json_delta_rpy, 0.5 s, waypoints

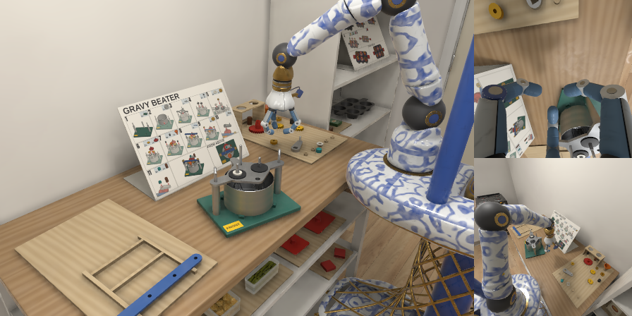R 437 185 1030, 5 0 -100, -80 60 -4, 38, tips 0 -27 133, 23 13 133, -24 13 133. Base. Camera -200 1094 1526, 59 -65 -47, -74 -67 0

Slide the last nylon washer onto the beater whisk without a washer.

{"arm": {"position": {"x": -8.6, "y": -122.1, "z": -42.9}, "rotation": {"roll": 0.1, "pitch": 1.1, "yaw": -15.3}, "grip": 0.26, "thumb": {"thumb_x": 0.0, "thumb_y": 0.1, "thumb_z": 0.0}, "index": {"index_x": 0.1, "index_y": 0.1, "index_z": -0.1}, "middle": {"middle_x": 0.2, "middle_y": 0.1, "middle_z": 0.0}}, "base": {"forward": 0.0, "left": -0.1, "turn_left": 0.0}}
